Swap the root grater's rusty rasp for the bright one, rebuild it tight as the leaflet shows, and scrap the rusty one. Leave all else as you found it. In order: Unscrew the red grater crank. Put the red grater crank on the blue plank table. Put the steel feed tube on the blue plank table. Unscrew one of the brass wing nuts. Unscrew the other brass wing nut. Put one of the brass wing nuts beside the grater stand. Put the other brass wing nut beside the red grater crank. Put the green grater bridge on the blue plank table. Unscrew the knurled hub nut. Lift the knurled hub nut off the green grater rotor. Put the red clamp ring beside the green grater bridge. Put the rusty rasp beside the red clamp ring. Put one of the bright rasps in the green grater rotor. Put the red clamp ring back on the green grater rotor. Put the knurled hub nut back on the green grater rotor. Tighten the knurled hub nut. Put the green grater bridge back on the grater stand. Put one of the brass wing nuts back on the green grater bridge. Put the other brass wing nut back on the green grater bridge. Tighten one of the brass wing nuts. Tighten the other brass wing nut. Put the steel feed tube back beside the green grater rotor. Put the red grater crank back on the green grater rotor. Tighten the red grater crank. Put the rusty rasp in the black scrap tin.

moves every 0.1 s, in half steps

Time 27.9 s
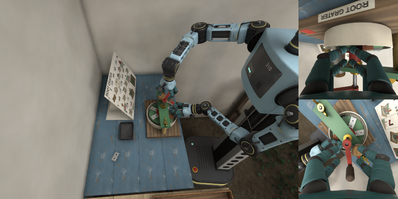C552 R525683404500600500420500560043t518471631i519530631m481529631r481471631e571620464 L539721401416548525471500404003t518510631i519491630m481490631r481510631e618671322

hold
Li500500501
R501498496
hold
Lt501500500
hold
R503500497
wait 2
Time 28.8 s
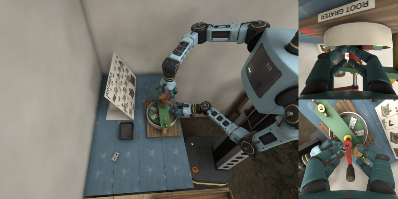C552 R525683403500600500420500560043t518471631i519530631m481529631r481471631e570620464 L539721401416547525471500404003t519510631i519491631m481490631r481510631e618671322

R503516500500488500500
R504534501500478500500
R504546501500480500500
R501542498
R501528498500496500500
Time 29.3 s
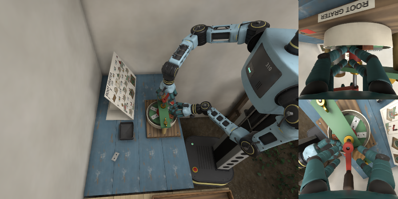C552 R525690403500600500414500551043t518471631i519530631m481529631r481471631e571623463 L539721401416547525471500404003t519510631i519491631m481490631r481510631e618671322

hold
Lt500501500
Rt500506500i500494500m500494500r500506500
Rt500512500i500488500m500488500r500512500
Rt500512500i500488500m500488500r500513500
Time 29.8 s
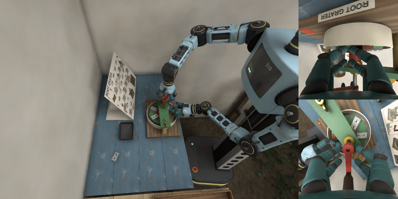C552 R525691403500600500414500551027t518479631i519523631m481522631r481478631e571623463 L539721401416547525471500404003t519510631i519491631m481490631r481510631e618671322

Rt500511500i500488500m500488500r500512500 Lt500500501
Rt500501499i500498499m500498499r500503499 Lt500500501
Rt500506497i500489495m500492496r500508496 Lt500500501i500499499
Rt500512494i500480491m500484492r500516492 Lt500500499
Rt500515494i500477490m500481491r500518491
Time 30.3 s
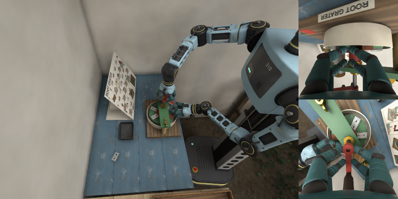C552 R525691404501600500414500551021t518482630i519519631m481514630r481487629e571623463 L539721401416547525471500404002t518509631i519490631m481490631r481510631e618671322

Rt500514494m500483492r500516492
Li500500501
Lt500501501
Lt500501500i500499500m500502499r500499499
Lt500497499i500505498m500507497r500493497
Lt500493497i500510495m500512495r500488495
Lt500493497i500511495m500512495r500488495
Lm500509496r500491496
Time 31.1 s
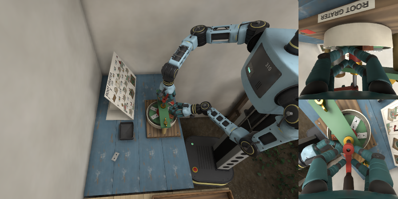C552 R525691404500600500414500551020t518483630i519519631m481514629r481487629e571623463 L539721401416548526471500404000t518507630i519494629m481494630r481506630e618671322

R503496500 Lt500497499i500505498m500507497r500493497
R504494498 Lt500498500i500504499m500505498r500495498
Lt500499500i500503499m500504498r500496499
Li500502500m500503499r500497499
Lt500499500i500501500m500502499r500498499
Lt501500500i500500501m500501500r500499500
Lm500500499
R499496502499476502500 Lt500501500i500499500m500499500r500501500
R492496504499434502500e494488498 Li500499500
R485494503500396500500i500477490m500485494r500515493e491482492
